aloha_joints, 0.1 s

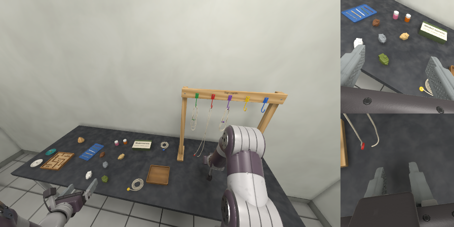R joints 22 15 31 117 -1 -22 0, 466 -350 159, 60 -23 -77, -36 -93 0, 37. L joints 52 -13 51 129 -57 -59 -164, 379 337 250, 91 1 -40, 4 -100 7, 94. Torso joints 715. Base. Head -10 31. Camera 30 -16 815, 84 -15 -52, -17 -98 0
[0.912, -0.218, 0.882, 2.250, -1.001, -1.023, -2.860, 1.00, 0.381, 0.255, 0.538, 2.039, -0.015, -0.384, 0.005, 0.39, 0.715, 0.000, 0.000, 0.000, -0.174, 0.541]

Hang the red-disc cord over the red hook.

[0.912, -0.219, 0.882, 2.250, -1.001, -1.022, -2.859, 1.00, 0.384, 0.157, 0.549, 2.143, -0.021, -0.396, 0.008, 0.39, 0.715, 0.000, 0.000, 0.000, -0.174, 0.541]
